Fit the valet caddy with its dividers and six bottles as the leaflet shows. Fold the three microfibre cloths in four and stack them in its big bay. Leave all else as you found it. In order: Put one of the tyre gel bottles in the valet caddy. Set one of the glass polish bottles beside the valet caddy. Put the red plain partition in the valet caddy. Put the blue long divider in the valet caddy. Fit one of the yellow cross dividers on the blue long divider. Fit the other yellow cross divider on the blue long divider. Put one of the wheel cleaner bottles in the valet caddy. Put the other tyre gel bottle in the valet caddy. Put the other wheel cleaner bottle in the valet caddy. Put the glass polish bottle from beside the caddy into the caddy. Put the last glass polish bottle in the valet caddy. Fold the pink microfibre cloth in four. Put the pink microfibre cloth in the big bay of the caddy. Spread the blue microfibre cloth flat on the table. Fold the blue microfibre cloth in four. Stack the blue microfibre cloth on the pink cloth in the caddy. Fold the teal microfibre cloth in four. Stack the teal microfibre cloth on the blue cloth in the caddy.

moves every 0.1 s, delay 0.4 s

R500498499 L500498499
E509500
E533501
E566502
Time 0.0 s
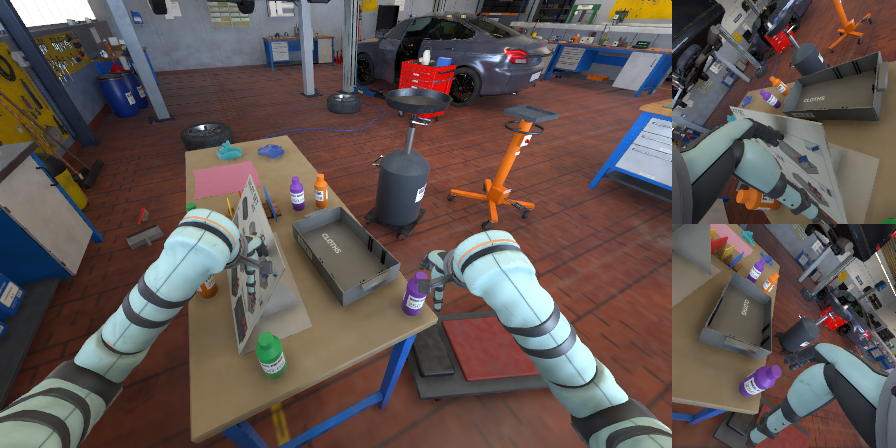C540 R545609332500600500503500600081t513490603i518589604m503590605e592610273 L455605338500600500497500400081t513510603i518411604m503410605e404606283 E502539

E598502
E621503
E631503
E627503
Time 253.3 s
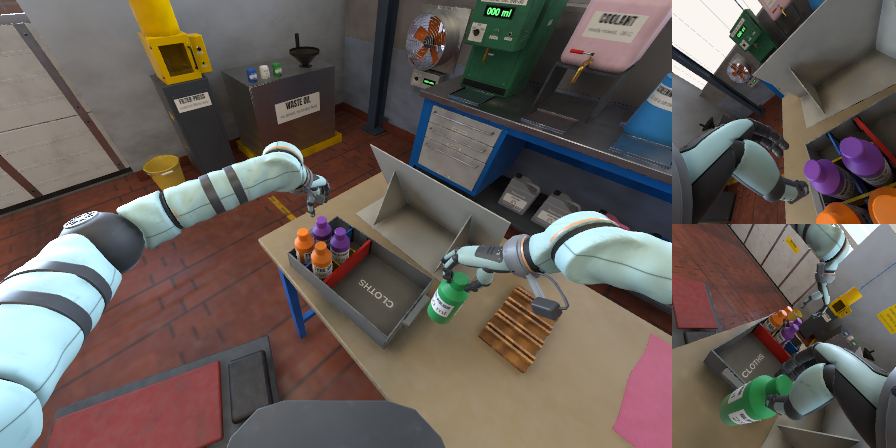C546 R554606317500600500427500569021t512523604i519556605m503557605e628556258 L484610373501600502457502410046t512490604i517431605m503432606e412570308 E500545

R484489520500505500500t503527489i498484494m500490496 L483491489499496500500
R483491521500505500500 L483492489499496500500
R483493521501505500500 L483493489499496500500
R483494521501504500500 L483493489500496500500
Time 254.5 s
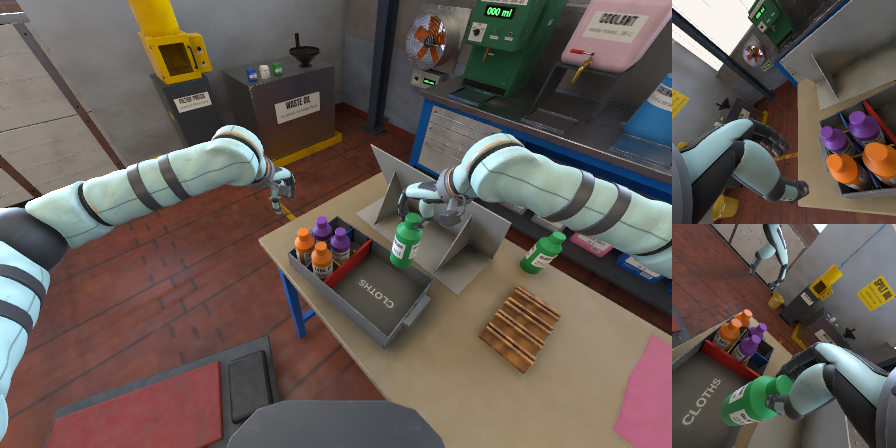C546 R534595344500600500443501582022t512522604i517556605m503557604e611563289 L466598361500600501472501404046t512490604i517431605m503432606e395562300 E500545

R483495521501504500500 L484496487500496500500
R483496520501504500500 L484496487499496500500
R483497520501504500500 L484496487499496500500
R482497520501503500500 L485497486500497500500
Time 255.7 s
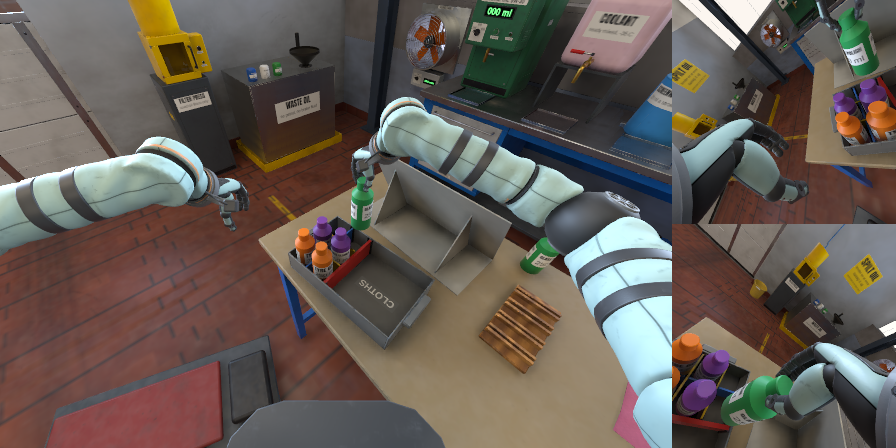C546 R510594374501600499458501591022t512522604i517556605m503557604e579563309 L444595346500600501489501401046t512490604i517431605m503432606e377555284 E500545

R489515509 L487497487500497500500
R492516506 L489497490500497500500
R495513504 L493497492500497500500
R497509502 L495497493
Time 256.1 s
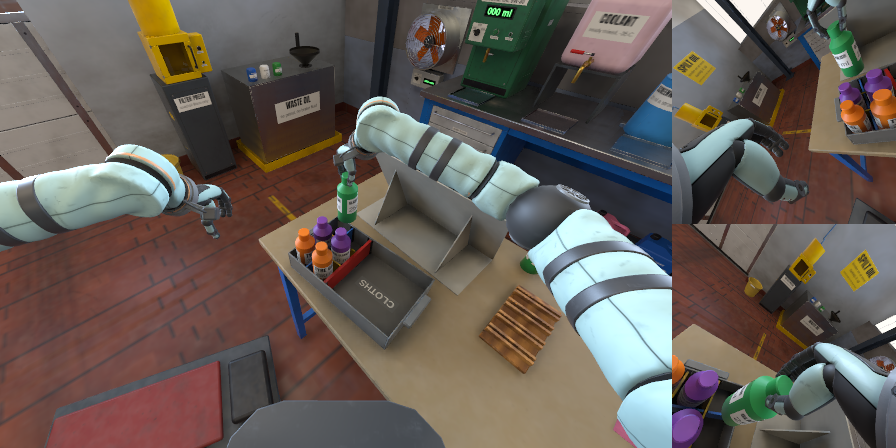C546 R502597382501600500462500592022t512522604i517556605m503557604e567563312 L437594340500600500495500400046t512490604i517431605m503432606e372551277 E500545

hold
hold
hold
hold
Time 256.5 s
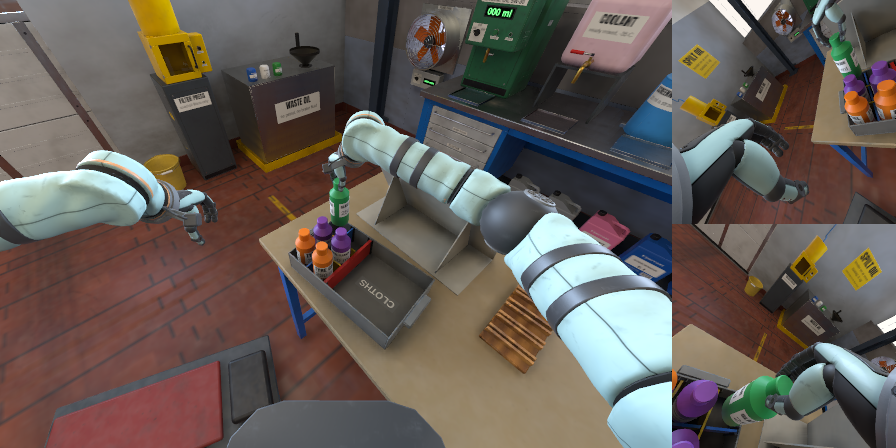C546 R497605386501600500462500592022t512522604i517556605m503557604e559566313 L432594336500600500500500400046t512490604i517431605m503432606e369548270 E500545

hold
hold
hold
hold
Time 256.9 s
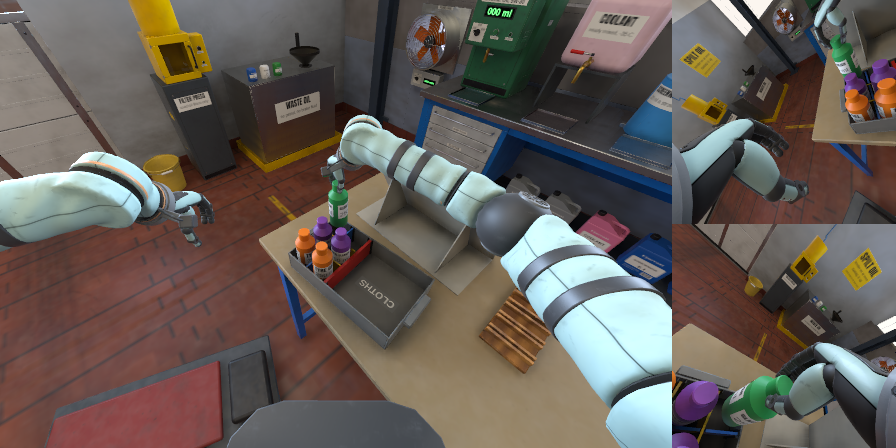C546 R497606386500600501462500592022t512522604i517556605m503557604e559566313 L431593335500600500500500400046t512490604i517431605m503432606e369548269 E500545

hold
hold
hold
hold
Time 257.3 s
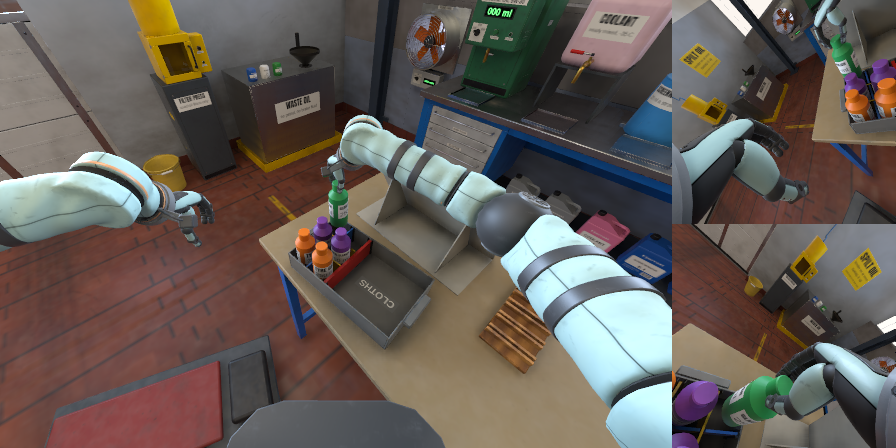C546 R497606386500600501462500592022t512522604i517556605m503557604e559566313 L431593335500600500500500400046t512490604i517431605m503432606e369548269 E500545

hold
R503498498 L502498498
hold
hold
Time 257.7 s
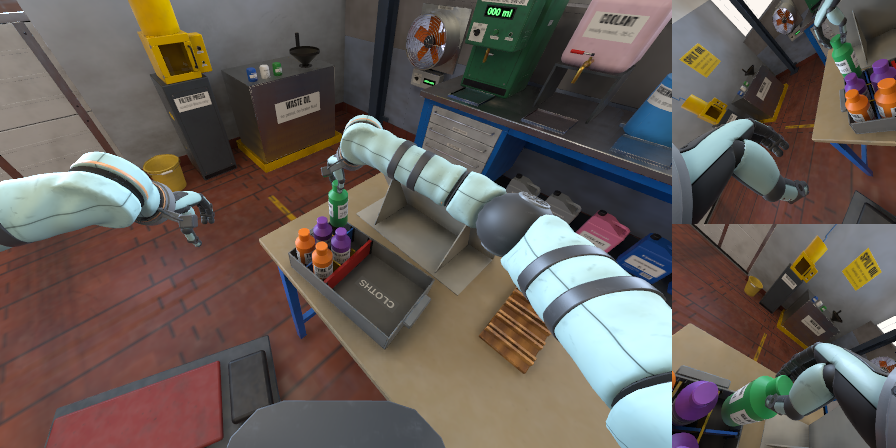C546 R497606386500600501462500592022t512522604i517556605m503557604e559566313 L431593335500600500500500400046t512490604i517431605m503432606e369548269 E500545

hold
hold
R500500498
R500502498
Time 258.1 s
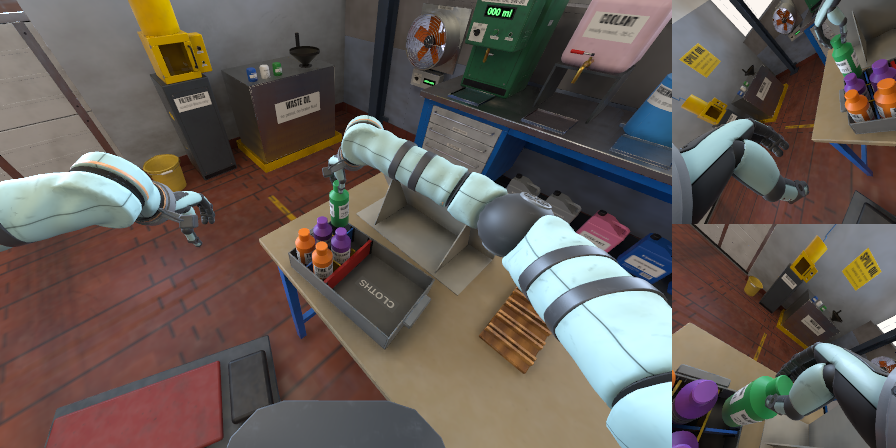C546 R497606386500600501462500592022t512522604i517556605m503557604e560566313 L431593335500600500500500400046t512490604i517431605m503432606e369548270 E500545

R501503498
R501503498
R501502498 L502498499
R501502498t501528489m501488495
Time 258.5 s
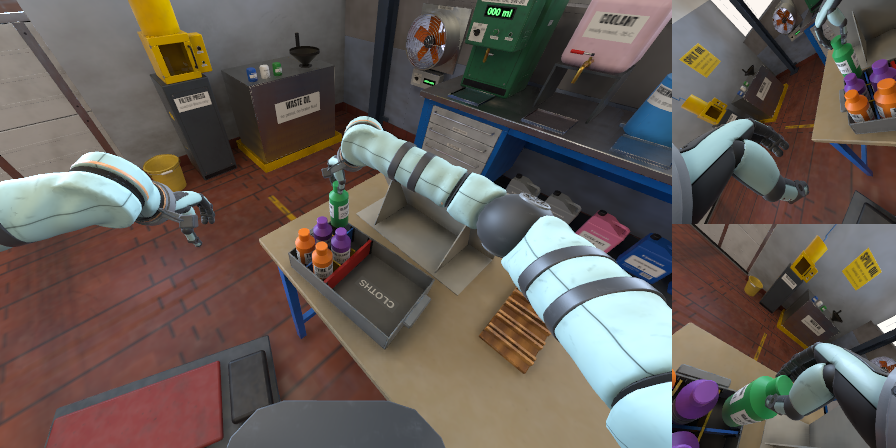C546 R497607386500600501462500592022t512522604i517556605m503557604e560567313 L431593335500600500500500400046t512490604i517431605m503432606e369548270 E500545

R501503498
R501503498
R501503499
R501503499
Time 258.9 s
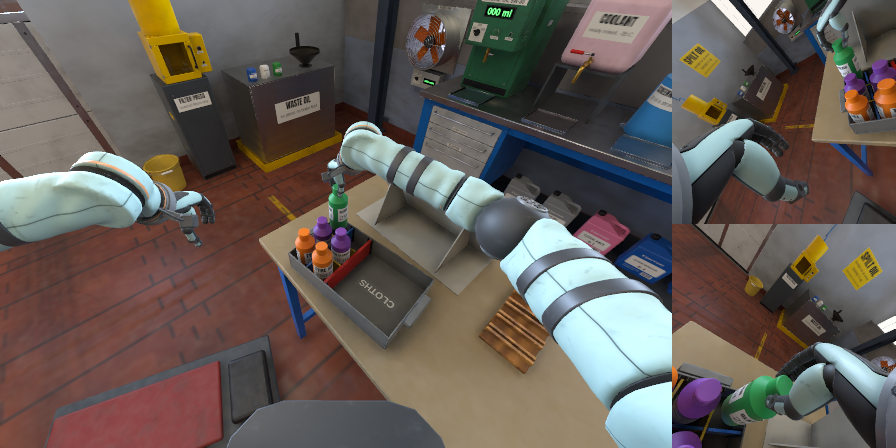C546 R497609386500600501462500592022t512522604i517556605m503557604e559568312 L432593335500600500500500400046t512490604i517431605m503432606e369548270 E500545

R501503498
R501503498
R501503498
R501503498
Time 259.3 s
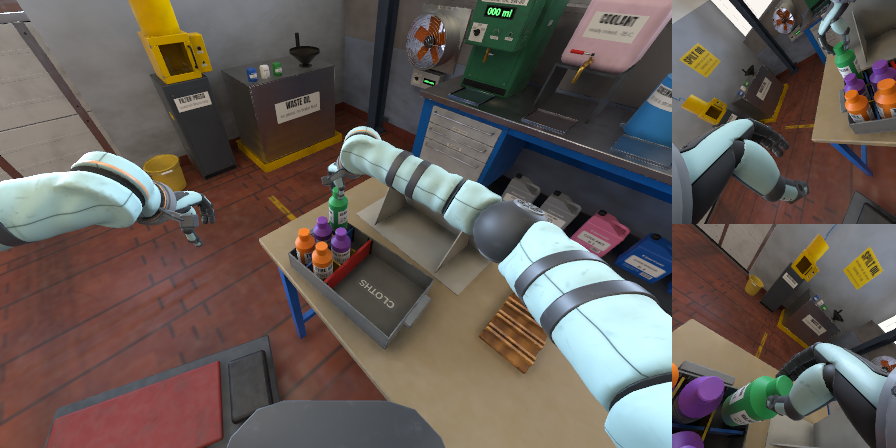C546 R497612386500600501462500592022t511522604i517556605m503557604e559569312 L432593335500600500500500400046t512490604i517431605m503432606e369548270 E500545

R501502499
R501502499
R501503498t502527490
R502503498
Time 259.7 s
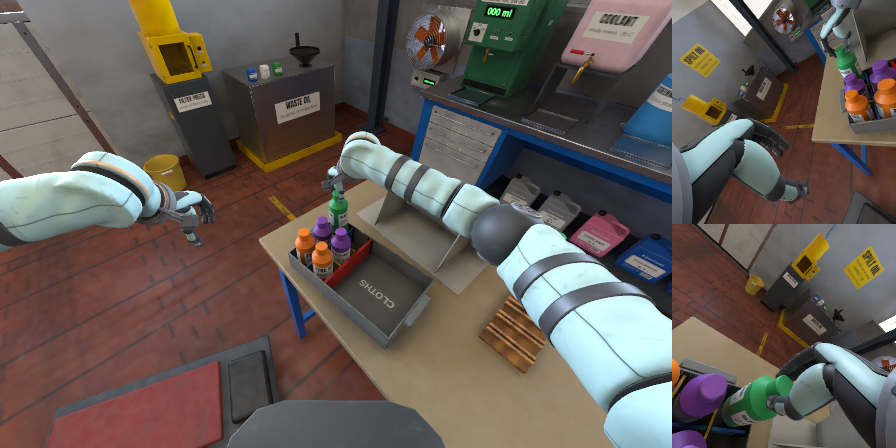C546 R497614386500600500462500592022t511522604i517556605m503557604e559571312 L432593335500600500500500400046t512490604i517431605m503432606e369548270 E500545

R502503498
R501503498
R501503499
R501503499t503527489i500485495
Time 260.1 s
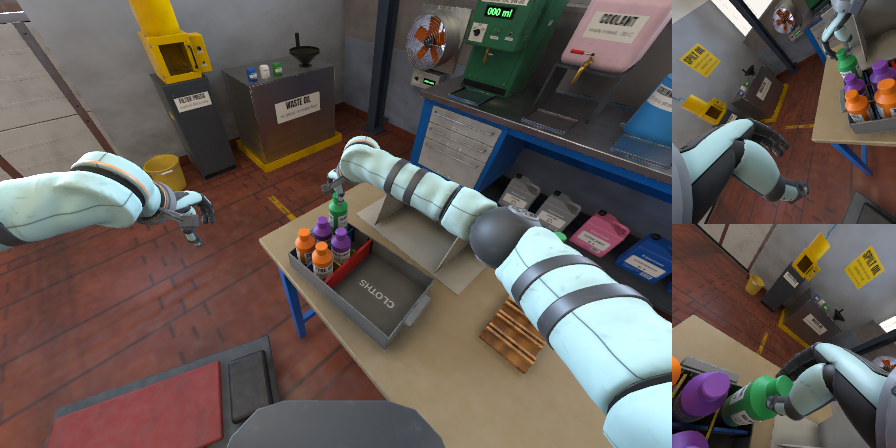C546 R497616386500600501462500592022t511522604i517556605m503557604e558571311 L432593335500600500500500400046t512490604i517431605m503432606e369548270 E500545

R501503498
R501503498
R501502499t503529489i500484495
R502502499
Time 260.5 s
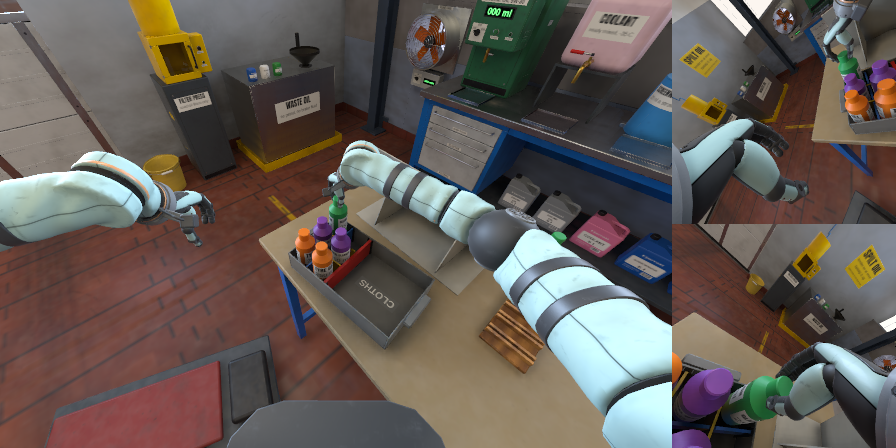C546 R497619386500600500462500592022t511522604i517555605m503557604e558573311 L432593335500600500500500400046t512490604i517431605m503432606e369548270 E500545

R501503498
R501503498
R501503498t504527490i499486495
R501503498t504526490m501489495
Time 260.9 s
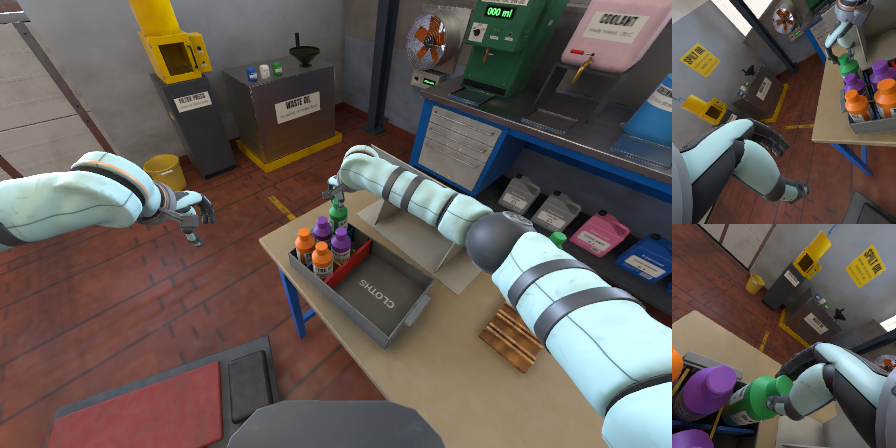C546 R497622386500600501462500592022t511522604i518555605m503557604e558574311 L432593335500600500500500400046t512490604i517431605m503432606e369548270 E500545

R501503499t503525491i499487496
R501503499t503525491
R501502498
R502502498
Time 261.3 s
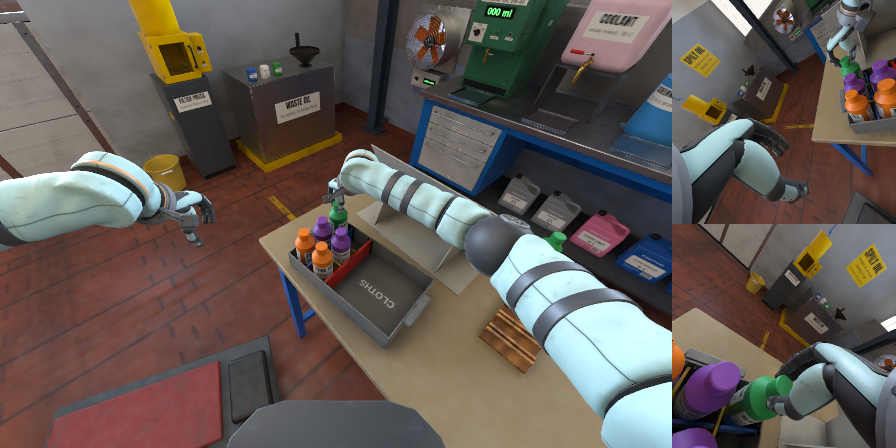C546 R497624386500600500462500592022t511522604i518555605m503557604e557575310 L432593335500600500500500400046t512490604i517431605m503432606e369548270 E500545

R502503499
R501503499
R500502498
R501502498
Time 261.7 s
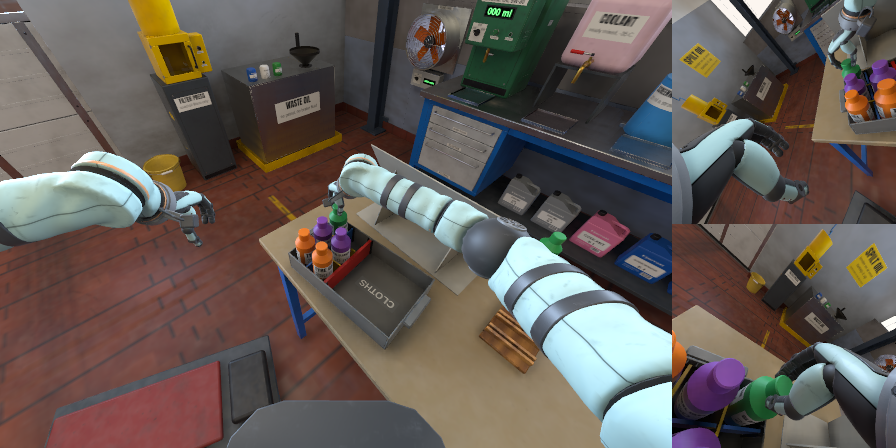C546 R497626386500600501462500592022t512522604i517556605m504557604e557576310 L432593335500600500500500400046t512490604i517431605m503432606e369548270 E500545

R501497499t503526490i500485495
R501497499
hold
hold
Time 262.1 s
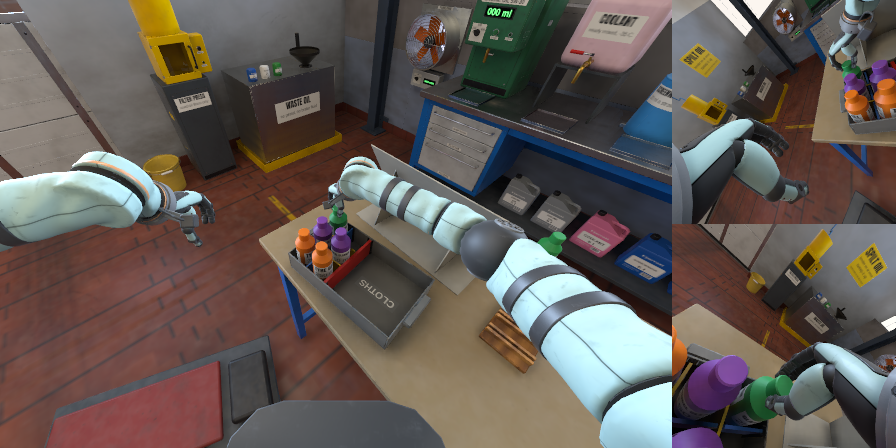C546 R497628386500600501462499592022t512522604i517556605m504557604e556577310 L432593335500600500500500400046t512490604i517431605m503432606e369548270 E500545

hold
Rt504527490m500488495
R501499498t503522492i499488496m500490496
Rt501509498i499495499m500496499
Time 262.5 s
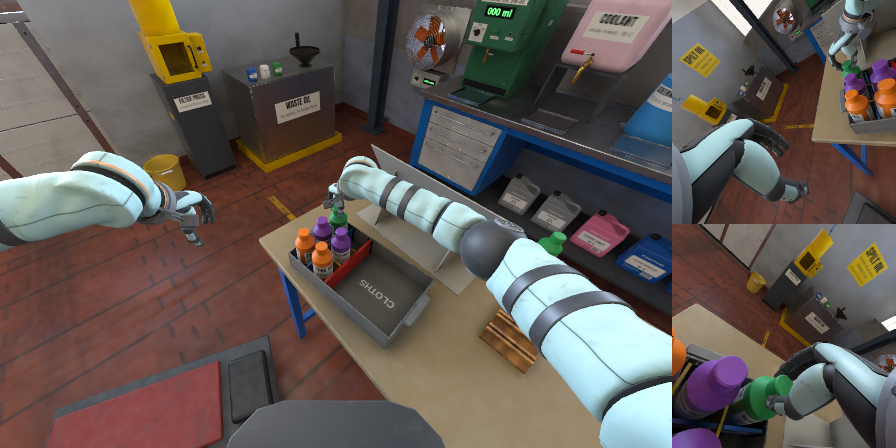C546 R497628386500600500462500592022t512522604i519555605m504557604e556577310 L432593335500600500500500400046t512490604i517431605m503432606e369548270 E500545

Rt499500500i500501500m500501500
Rt500499500
Rt500499500i500502500m500502500
Rt500498500i500502500m500502500
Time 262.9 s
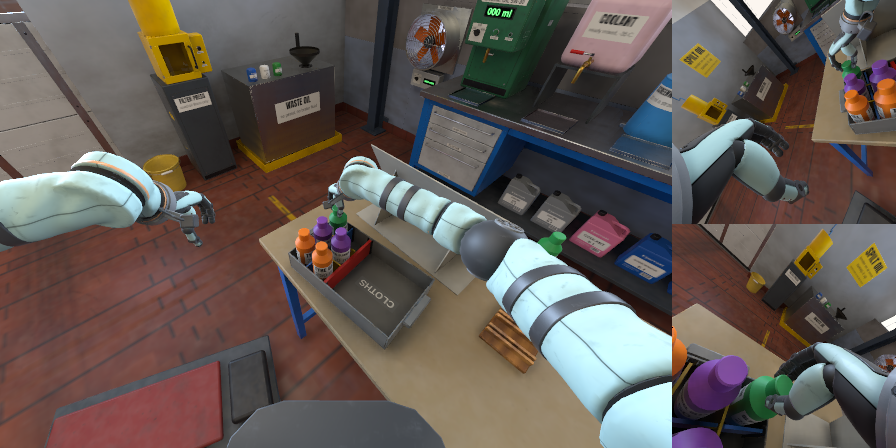C546 R497628386500600501462500592022t512522604i519555605m503557604e556577310 L432593335500600500500500400046t512490604i517431605m503432606e369548270 E500545

Rt500494500i500506500m500505500
Rt501490500i500511500m500512501
Rm500510501
Rt501495500i499506500m500505501
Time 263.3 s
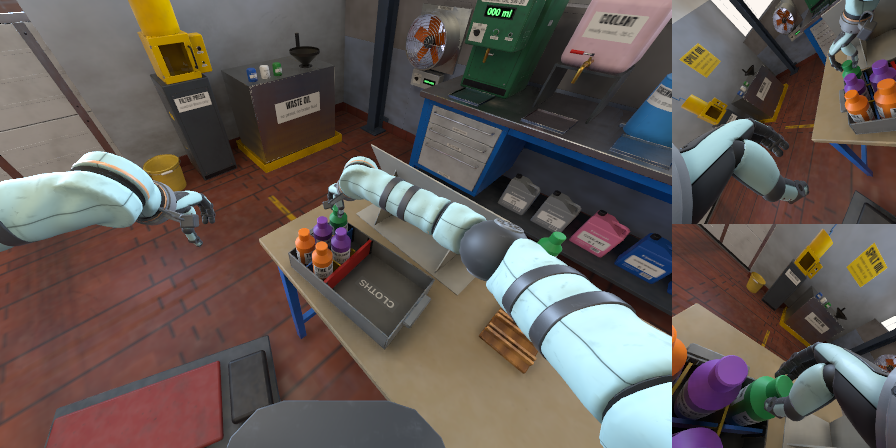C546 R497628386500600501462500592027t512519604i519558605m503560604e556577310 L432593335500600500500500400046t512490604i517431605m503432606e369548270 E500545

Rm500499500
Rm500499500
Rm500499500
hold
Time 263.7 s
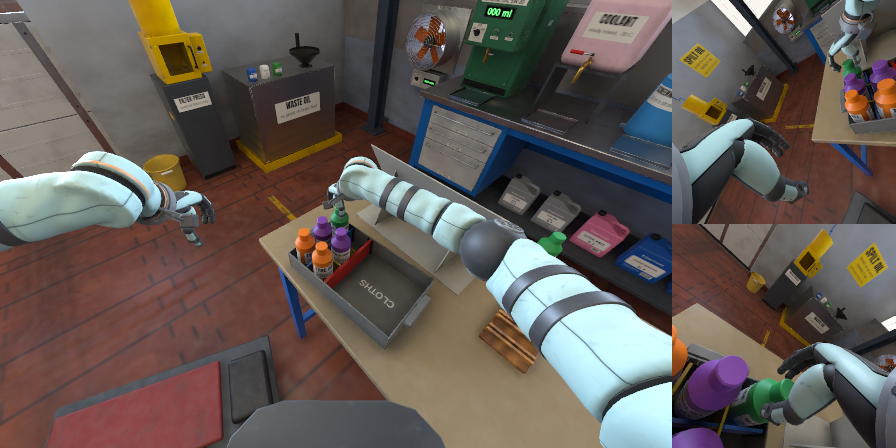C546 R497628386500600501462500592045t512511605i519567605m503570605e556577310 L432593335500600500500500400046t512490604i517431605m503432606e369548270 E500545

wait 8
R501487498
R502476498
R502468498
R503463497
R508461491
R514463485
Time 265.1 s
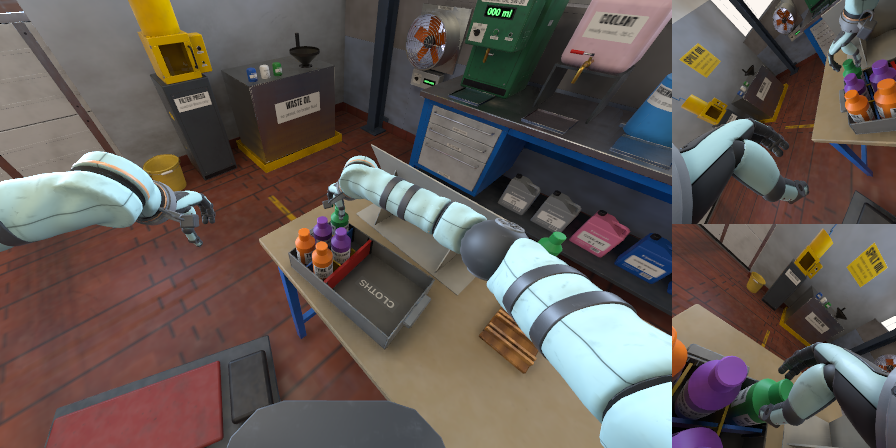C546 R497624386500600501462500592046t513510605i518569605m503569605e557575310 L432593335500600500500500400046t512490604i517431605m503432606e369548270 E500545

R522472477
R528482471
R530488468
R531491468499501500500e539497488
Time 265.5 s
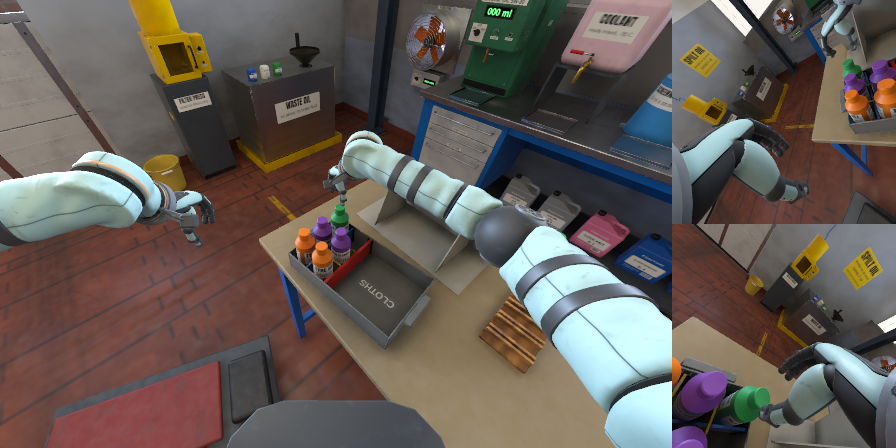C546 R498611384500600501462499592046t513510605i518569605m503569605e562570312 L432593335500600500500500400046t512490604i517431605m503432606e369548270 E500545

R531492468
R530492467
R530492467
R531492468
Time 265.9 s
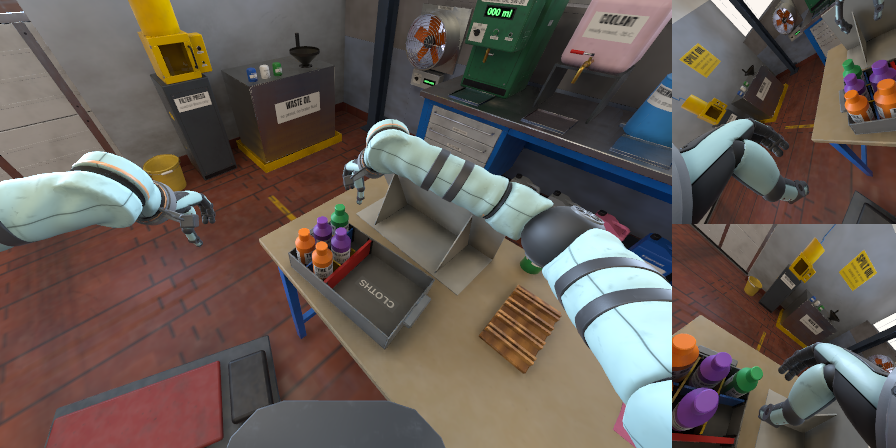C546 R509602373500600502462499592046t513510605i518569605m503569605e578569309 L432593335500600500500500400046t512490604i517431605m503432606e369548270 E500545

R531493468
R530492467
R530492467
R530492468
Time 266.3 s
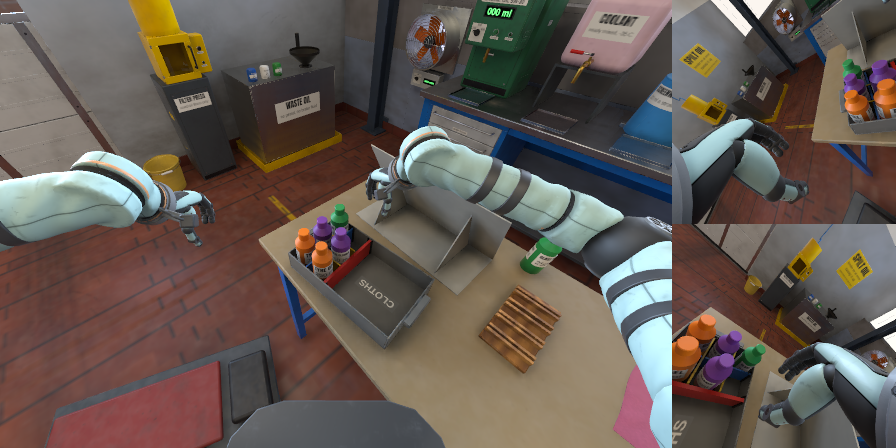C546 R522598359500600502463499593046t513510605i518569605m503569605e595567301 L432593335500600500500500400046t512490604i517431605m503432606e369548270 E500545

R531492468
R532492469
R533492471499501500500
R535493473499502500500
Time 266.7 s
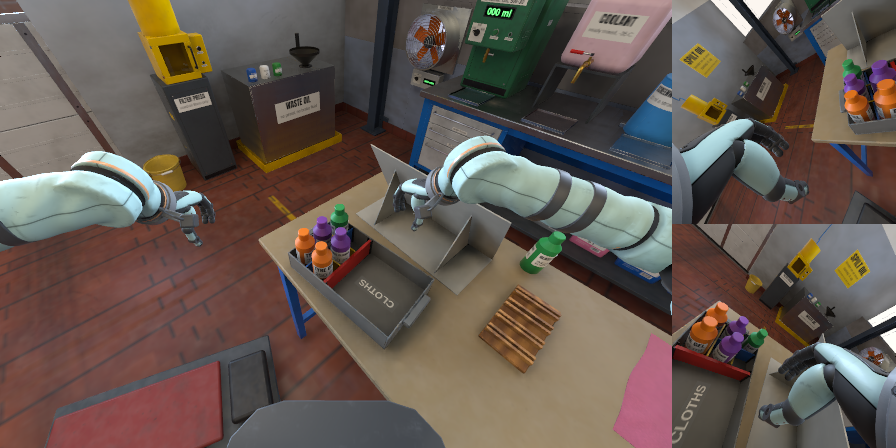C546 R535595346500600502463499593046t513510605i518569605m503569605e610563290 L431593335500600500500500400046t512490604i517431605m503432606e369548270 E500545

R537493476499504500500
R539494480499505500500
R540494484499505500500
R541494486499506500500
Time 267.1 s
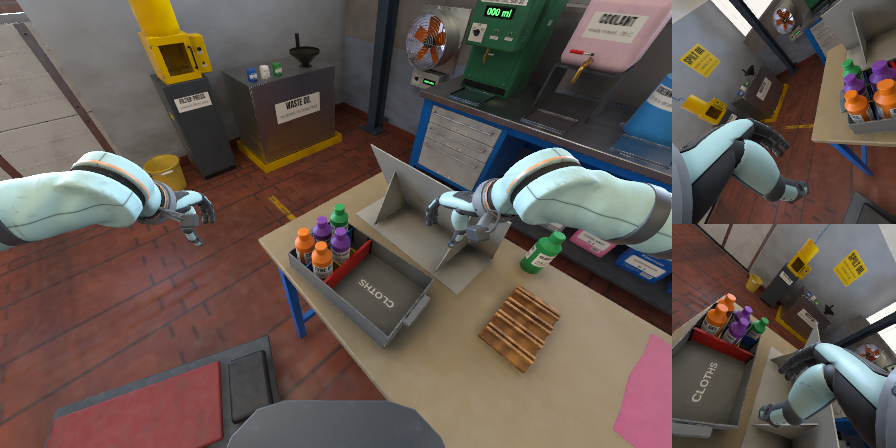C546 R551592331500600501464499593046t513510605i518569605m503569605e625552269 L431593336500600500500500400046t512490604i517431605m503432606e369548270 E500545

R541494488499507500500
R541495488500507500500
R542495489500507500500
R542495491500507500500
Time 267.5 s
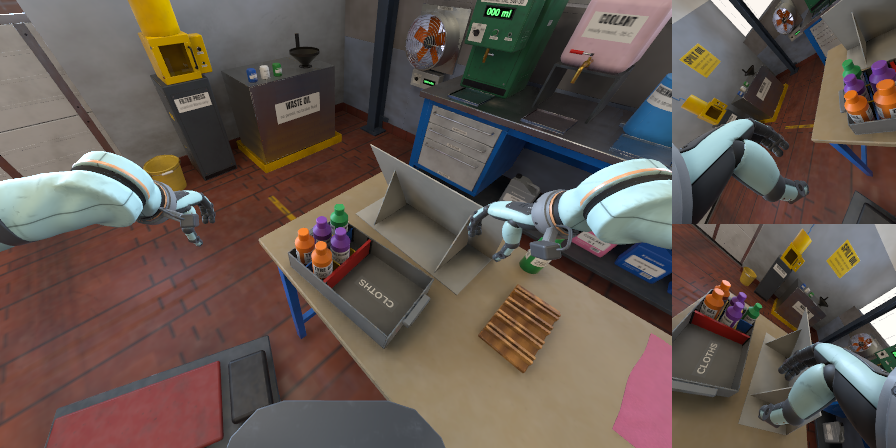C546 R568589323500600500471500596046t513510605i518569605m503569605e629534248 L431593336500600500500500400046t512490604i517431605m503432606e368548271 E500545

R542497495500507500500
R542499501500507500500
R541503510500508499500
R538507517500508499500
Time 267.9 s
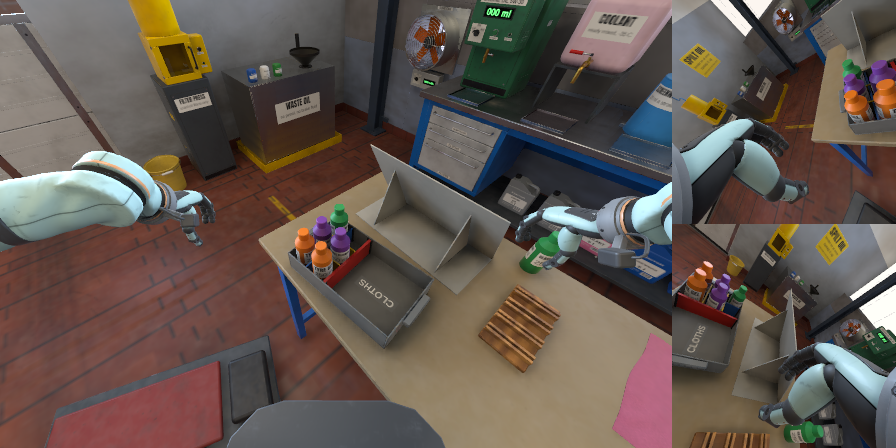C546 R585588319500600500480500598046t513510605i518569605m503569605e623517236 L431593336500600500500500400046t512490604i517431605m503432606e369548271 E500545

R533510523500508499500
R530511528500508500500
R529512529500508500500
R528512529500508499500
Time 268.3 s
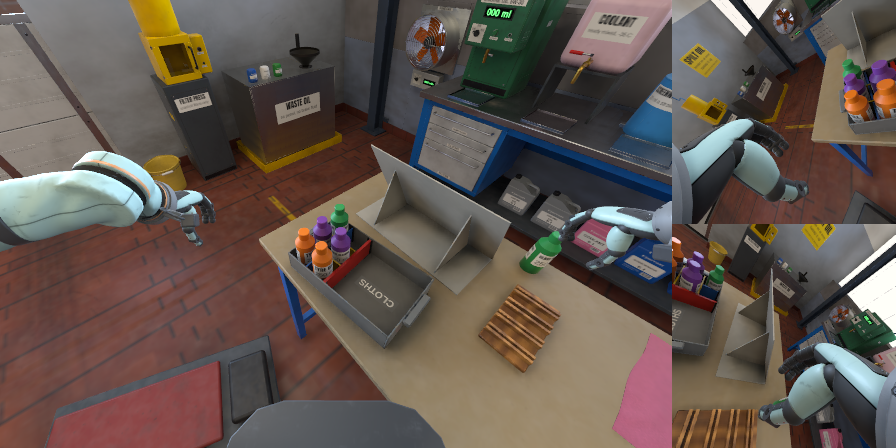C546 R604588321499600501491499600046t513510605i518569605m503569605e620513233 L431593336500600500500500400046t512490604i517431605m503432606e369548271 E500545

R527511529500508499500
R527511529501507499500
R526515529501507499500
R524519528501507499500
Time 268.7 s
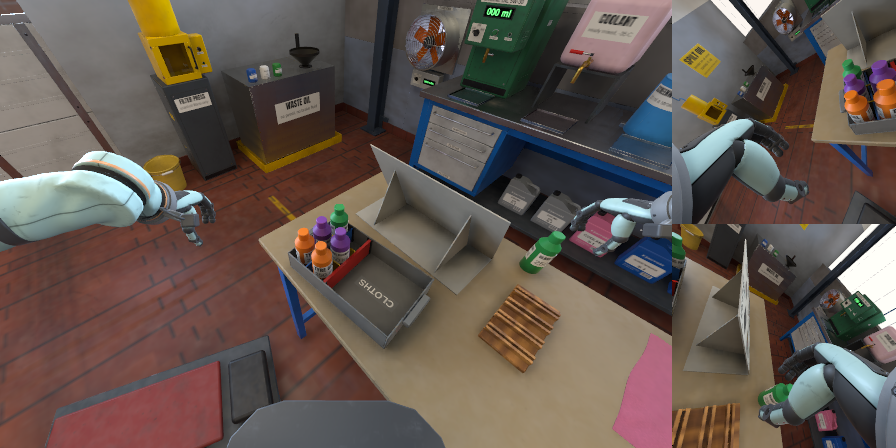C546 R618594332499600500503500600046t513510605i518569605m503569605e626525240 L431593336500600500500500400046t512490604i517431605m503432606e369548271 E500545

R522523527501506499500
R519527525500504499500
R515527521500503499500e493525526
R511523517501503499500e492521521
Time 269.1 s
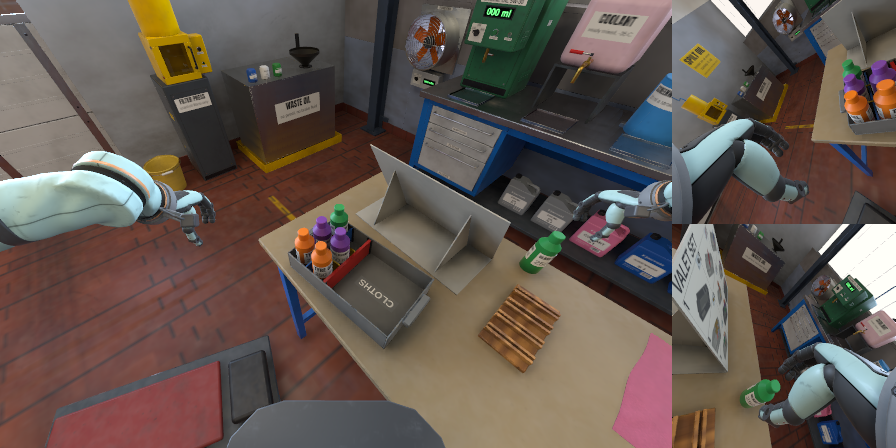C546 R630600345499600500514500599046t513510605i518569605m503569605e630541250 L431593336500600500500500400046t512490604i517431605m503432606e368548271 E500545

R508518513501502499500e493519518
R505512509
R501507504
R500500501
